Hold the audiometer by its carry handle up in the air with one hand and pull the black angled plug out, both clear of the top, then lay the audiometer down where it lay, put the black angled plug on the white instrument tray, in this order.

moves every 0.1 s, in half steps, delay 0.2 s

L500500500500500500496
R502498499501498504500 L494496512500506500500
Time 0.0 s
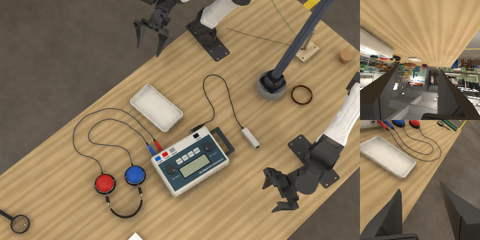C567 R476868470454551427421439508075 L569872335432569474530494405075

R502496499503494510500 L485490532497514500496
R502492496506488518500 L473484557494524499500
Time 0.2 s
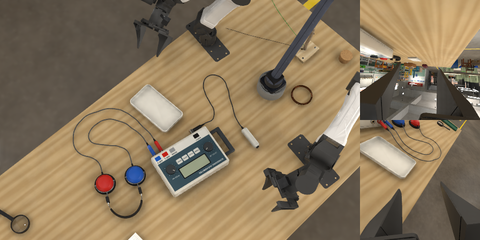C567 R476868470453551427421439508075 L569872335432569475529494405071

R501488494510482525500 L465476576493532501495
R499484496511480530500 L460474582493538501500
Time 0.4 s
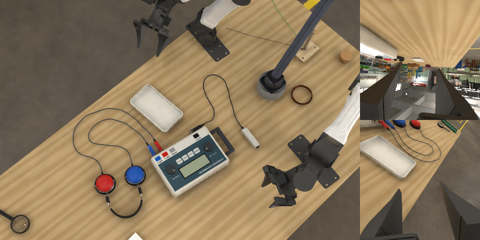C567 R476868469453550427423436506075 L567872339431569478523493403067

R500482497510478533500 L460476582492540499496
R502484496510478533500 L462482578492540499500
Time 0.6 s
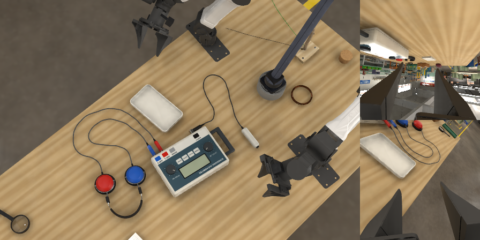C567 R476866469454548425431428497075 L563869349428568488508490401062

R501484494510480533500 L467486574492538499496
R501484494509480531500 L469490567493536498500
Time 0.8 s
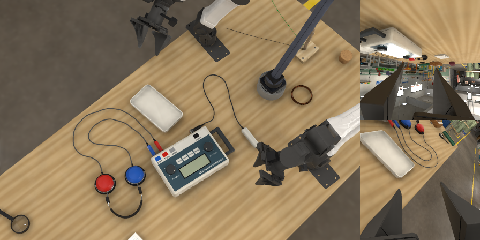C567 R476865469454546424437423491075 L560867355427568495496488401058

R502484496512480531500 L466494564494536499496
R502482496512480531500 L467496559493538501500
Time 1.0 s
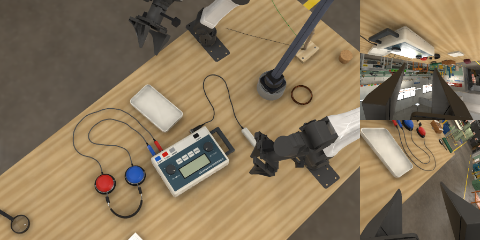C567 R477864468455543422448416483075 L556867364428569505479485403054

R502484496510480533500 L469502552490538500496
R503484495509478531500 L472504545490538500500
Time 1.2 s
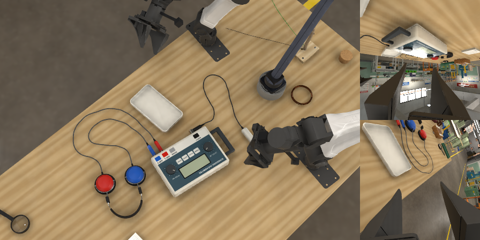C567 R477863468455542421456413478075 L554866369428569512469484406050

R502484496509478531500 L473508544491540502496
R502484496511480530500 L477510538491540502500
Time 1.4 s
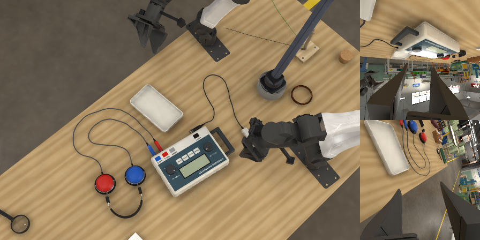C567 R477861467457540419470409471075 L551867375432570521454481413046

R503484495511480530500 L477514536493540501496
R502484493509478531500 L479518532493542501500
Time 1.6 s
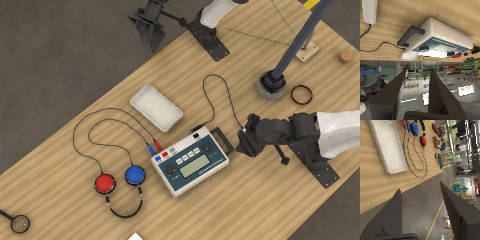C567 R477860467458539418479408467075 L549868378434570527445479419042

R502484493509478531500 L479522529494542502500
R503486495509482528500 L484522522494538502500
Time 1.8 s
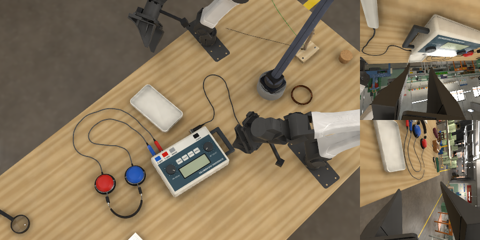C567 R478859467460538417491408462075 L547870381439572533435478428038

R503488495507486522500 L487518515495530504500
R502490496504490515500 L490512510497520502500
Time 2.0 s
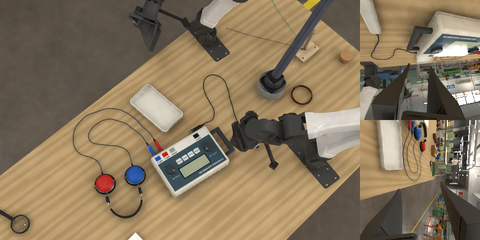C567 R478858466462537415503409459075 L546873383444573540425476438038

hold
R500496500
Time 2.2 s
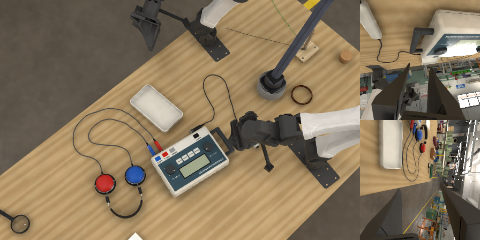C567 R478857466463536414512410457075 L545875385448573544419475447038

L496498501501502502500
hold
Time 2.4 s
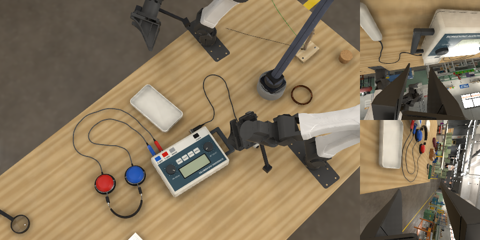C567 R478857466463536414513411457075 L545875385448573544419475447038

L495498504
L497504502
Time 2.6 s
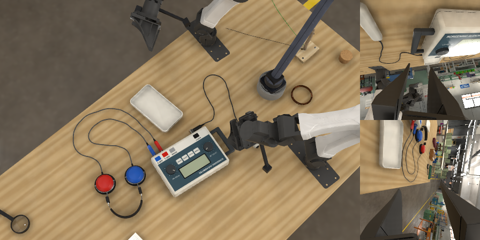C567 R478857466463536414513411457075 L545875385449573545419475448038

L496516501500502500500
L497536502
L495550504
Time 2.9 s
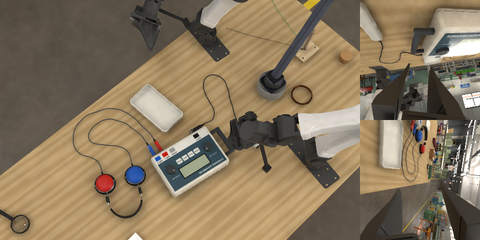C567 R478857466463536414513411457075 L545875385448573545419474448038

L496558508500502497500
L493558511498502497500
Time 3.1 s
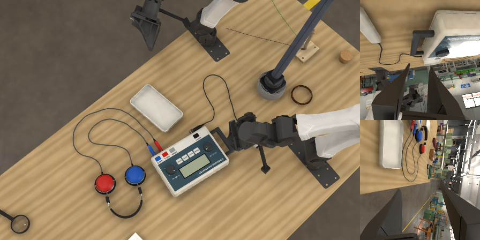C567 R478857466463536414513411457075 L544878385449573545418474448038

L490558510
L489558511499500498500
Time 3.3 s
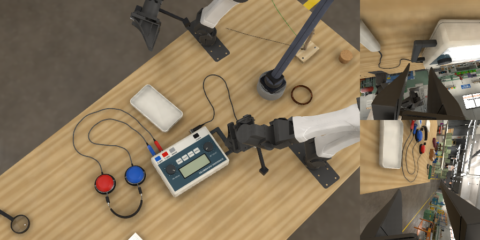C567 R478857466463536414513411457075 L544883386449574545418475449038

L490554510500500497500
L492546509
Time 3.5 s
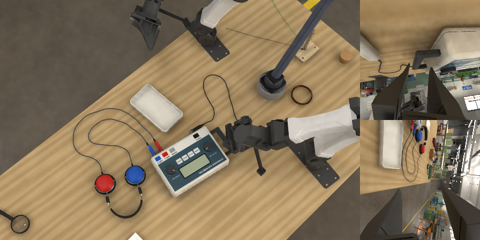C567 R478857466463536414513411457075 L542890387450574545417475449038

L497530505499500498500
hold
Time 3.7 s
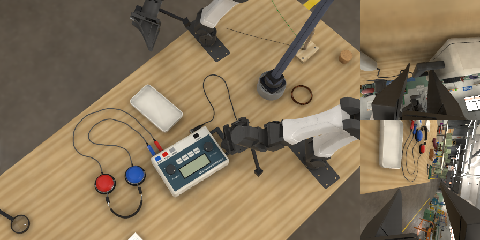C567 R478857466463536414513411457075 L541895388451575545417476449038

L502512503499500498462
hold
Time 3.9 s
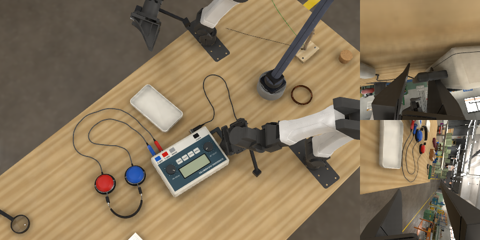C567 R478857466463536414513411457075 L541896388450575545417476449038

hold
hold
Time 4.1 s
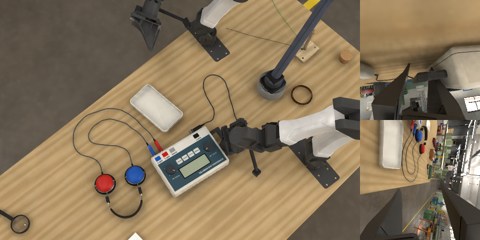C567 R478857466463536414513411457075 L540896388450574545418475449025

hold
hold
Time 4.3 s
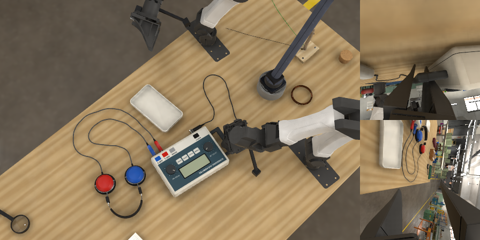C567 R478857466463536414513411457075 L540896389450574545418475449018

R502490496499494508497 L492498499498502504500
R505484493498488517494 L479480499497504512500
R507480489497480525500 L459452499496504524500
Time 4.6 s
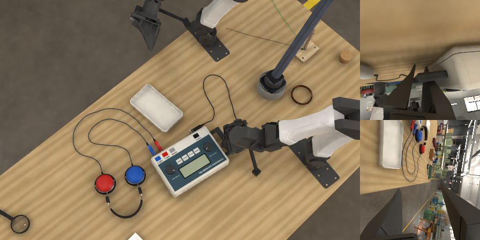C567 R478857466464536414513411457074 L540896388450574545418475449018

R509476485497478528500 L442420497494506535500
R511474481495476532500 L428384493492506542500
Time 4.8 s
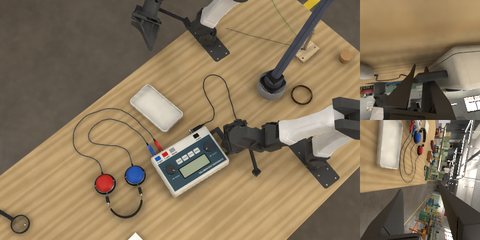C567 R479855465467532411524412459069 L540896389450574545418475449018

R514474479495476532495 L414352491489508551500
R517474476495474532500 L401332486490508559500
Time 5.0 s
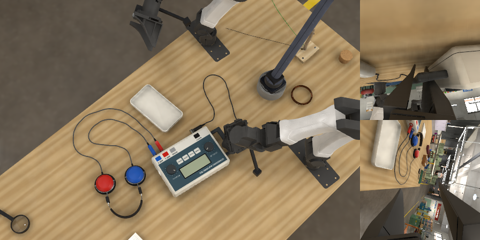C567 R480853463471528408536415463069 L541894388451575544417476449018

R517472474496474534497 L392322483488508563508
R517474474494476535500 L391322474488506560500
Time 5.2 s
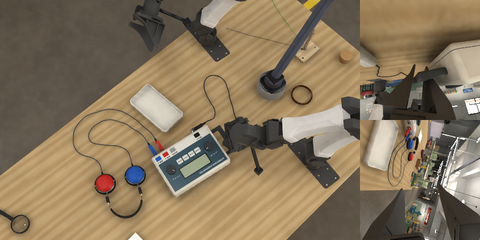C567 R482852461475525406545417466064 L540888387450575543418475449019

R519478472494476535497 L392330465489504554500
R519480470496476534500 L395348460490504546500
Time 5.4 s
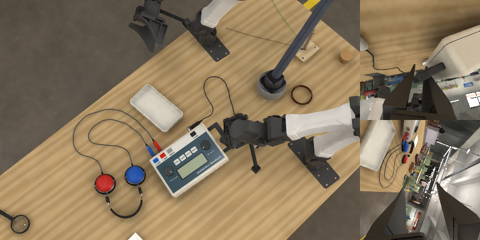C567 R484849459481521404557422472061 L536878386446572543419468451019

R521482466496476534500 L396362457490504539500
R524482466494474535500 L401370458
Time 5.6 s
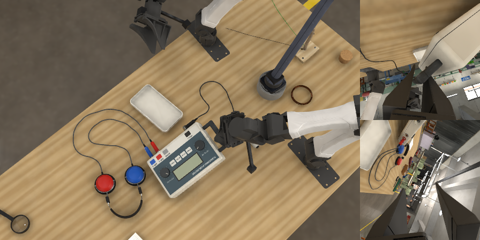C567 R487847455489517402569430480058 L529866382440569541421461452019

R527486466496474534495 L412372462493502531490
R526488465496474534500 L426370474497502525500
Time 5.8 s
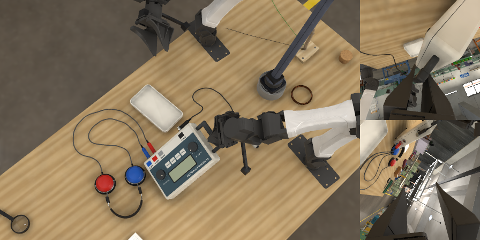C567 R488845452493515401576437485058 L524860379439568540422458453018

R526488465494476535497 L439370487499502521492
R527492463495476532500 L460374511503506523494
